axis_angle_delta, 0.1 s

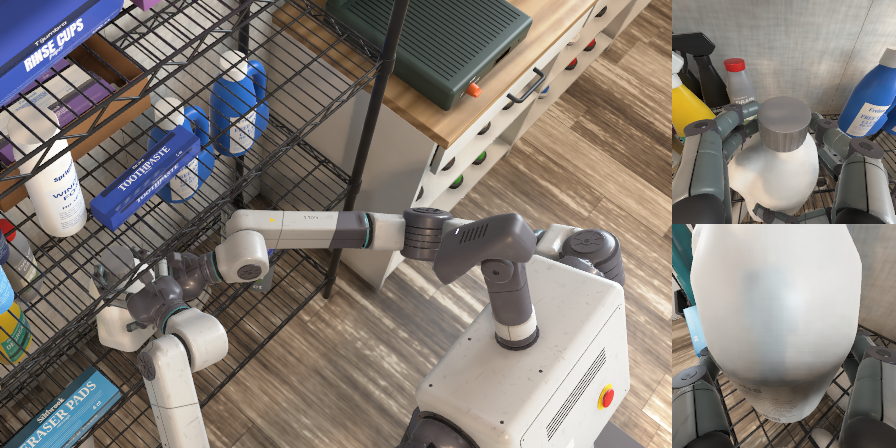R 802 291 108, 56 77 -32, 81 -59 0, 111, tips 0 -67 145, 12 62 147, -12 61 147. L 800 300 241, 96 -11 -27, -12 -99 -1, 50, tips 0 34 145, 12 -33 147, -12 -33 147. Camera 205 648 1517, 25 -45 -85, -75 -65 12

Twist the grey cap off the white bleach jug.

right position: 0.0 0.0 0.0; rotation: 0.19 0.83 -0.53 0.2; gripper: 9.6; thumb: 0.0 2.8 0.3; index: 0.0 -2.7 0.2; middle: 0.0 -2.9 0.1
left position: 0.0 0.0 0.2; rotation: -0.10 0.08 0.99 3.7; gripper: 3.5; thumb: 0.0 -2.9 -0.9; index: 0.0 2.3 -0.6; middle: 0.0 2.3 -0.6
